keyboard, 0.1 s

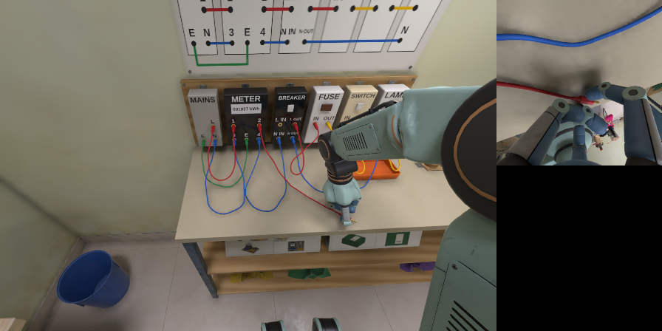R 282 535 310, 28 94 -20, 76 -34 -55, 28, tips 0 28 100, 16 9 132, -16 9 132. Base. Camera 535, 0 72 70, 100 0 0

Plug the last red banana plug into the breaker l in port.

> thumb 0 0 1
